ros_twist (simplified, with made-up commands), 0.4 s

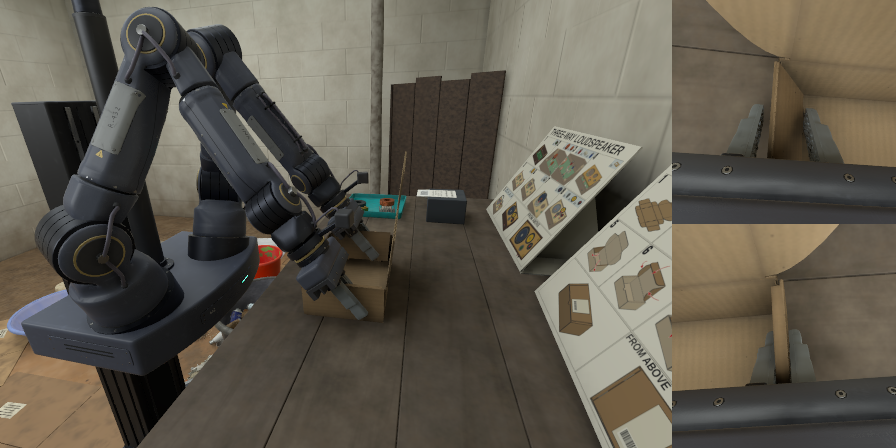R 500 -114 884, 62 2 -79, 3 -100 -1, 9. L 494 98 894, 64 0 -77, 1 -100 1, 39. Base. Camera 583 -580 1219, -23 90 -36, 97 24 -3

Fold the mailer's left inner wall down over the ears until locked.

right_twist: {linear: {x: -0.001, y: -0.001, z: 0.011}, angular: {x: -0.04, y: -0.08, z: -0.02}}
right_gripper: {position: 0.000}
left_twist: {linear: {x: 0.000, y: 0.011, z: -0.006}, angular: {x: 0.00, y: 0.00, z: 0.00}}
left_gripper: {position: 0.000}
cmd_vel: {linear: {x: 0.000, y: 0.000}, angular: {z: 0.002}}
